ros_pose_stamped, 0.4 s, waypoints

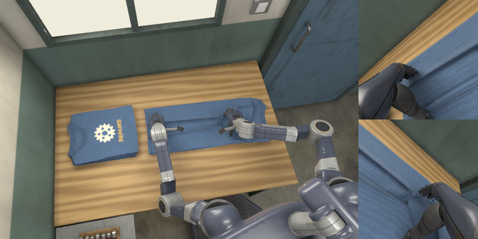R 536 -7 46, 0 0 -100, 100 0 0, 96, tips 15 -12 123, 21 105 124, 4 107 125, -13 107 121, -28 104 102. L 586 344 24, 1 0 -100, -100 1 -1, 96, tips 15 13 123, 21 -106 124, 4 -106 125, -13 -107 122, -27 -101 104. Base. Camera 83 357 1314, 38 -8 -92, -18 -98 2
right_pose: {position: {x: 0.5356, y: -0.0072, z: 0.0456}, orientation: {x: -0.707, y: -0.708, z: 0.001, w: 0.001}}
right_gripper: {position: 0.0960}
right_thumb: {thumb_x: 0.0150, thumb_y: -0.0121, thumb_z: 0.1230}
right_index: {index_x: 0.0208, index_y: 0.1054, index_z: 0.1241}
right_middle: {middle_x: 0.0038, middle_y: 0.1065, middle_z: 0.1250}
right_ring: {ring_x: -0.0125, ring_y: 0.1066, ring_z: 0.1213}
right_little: {little_x: -0.0277, little_y: 0.1039, little_z: 0.1022}
left_pose: {position: {x: 0.5855, y: 0.3439, z: 0.0238}, orientation: {x: -0.705, y: 0.709, z: -0.002, w: 0.001}}
left_gripper: {position: 0.0960}
left_thumb: {thumb_x: 0.0148, thumb_y: 0.0127, thumb_z: 0.1228}
left_index: {index_x: 0.0213, index_y: -0.1060, index_z: 0.1241}
left_middle: {middle_x: 0.0037, middle_y: -0.1062, middle_z: 0.1254}
left_ring: {ring_x: -0.0125, ring_y: -0.1072, ring_z: 0.1217}
left_little: {little_x: -0.0274, little_y: -0.1010, little_z: 0.1040}
base: {forward: 0.0000, left: 0.0000, turn_left: 0.000}

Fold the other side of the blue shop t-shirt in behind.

right_pose: {position: {x: 0.5353, y: -0.0075, z: 0.0459}, orientation: {x: -0.707, y: -0.708, z: 0.001, w: 0.001}}
right_thumb: {thumb_x: 0.0151, thumb_y: -0.0119, thumb_z: 0.1233}
right_index: {index_x: 0.0208, index_y: 0.1055, index_z: 0.1241}
right_middle: {middle_x: 0.0039, middle_y: 0.1062, middle_z: 0.1259}
right_ring: {ring_x: -0.0124, ring_y: 0.1066, ring_z: 0.1221}
right_little: {little_x: -0.0277, little_y: 0.1039, little_z: 0.1021}
left_pose: {position: {x: 0.5856, y: 0.3435, z: 0.0088}, orientation: {x: -0.705, y: 0.709, z: -0.002, w: 0.002}}
left_thumb: {thumb_x: 0.0149, thumb_y: 0.0127, thumb_z: 0.1230}
left_index: {index_x: 0.0213, index_y: -0.1059, index_z: 0.1241}
left_middle: {middle_x: 0.0037, middle_y: -0.1064, middle_z: 0.1253}
left_ring: {ring_x: -0.0125, ring_y: -0.1071, ring_z: 0.1218}
left_little: {little_x: -0.0281, little_y: -0.1041, little_z: 0.1021}
